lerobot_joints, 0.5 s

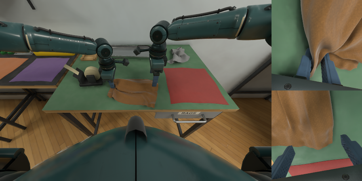R joints 109 23 -113 92 108 -76 -28, 480 -89 888, 0 -1 -100, 100 0 0, 89. L joints 106 29 -119 96 101 -68 -29, 481 128 834, 3 0 -100, -100 1 -3, 18. Torso joints 303. Base. Head 0 50. Camera 106 0 1227, 64 0 -77, 0 -100 0
{"right_j1.pos": 109.4, "right_j2.pos": 23.5, "right_j3.pos": -113.1, "right_j4.pos": 91.8, "right_j5.pos": 107.6, "right_j6.pos": -75.8, "right_j7.pos": -27.7, "right_grip.pos": 81, "left_j1.pos": 106.1, "left_j2.pos": 29.0, "left_j3.pos": -118.6, "left_j4.pos": 95.9, "left_j5.pos": 101.1, "left_j6.pos": -67.9, "left_j7.pos": -28.8, "left_grip.pos": 17, "t1.pos": 303.1, "forward.pos": 0.0, "left.pos": 0.0, "turn_left.pos": 0.0, "pan.pos": 0.1, "tilt.pos": 50.0}

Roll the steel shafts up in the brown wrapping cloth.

{"right_j1.pos": 109.4, "right_j2.pos": 23.5, "right_j3.pos": -113.1, "right_j4.pos": 91.7, "right_j5.pos": 107.6, "right_j6.pos": -75.8, "right_j7.pos": -27.7, "right_grip.pos": 81, "left_j1.pos": 106.5, "left_j2.pos": 30.1, "left_j3.pos": -119.0, "left_j4.pos": 99.3, "left_j5.pos": 99.7, "left_j6.pos": -67.1, "left_j7.pos": -26.2, "left_grip.pos": 31, "t1.pos": 302.9, "forward.pos": 0.0, "left.pos": 0.0, "turn_left.pos": 0.0, "pan.pos": 0.2, "tilt.pos": 49.9}
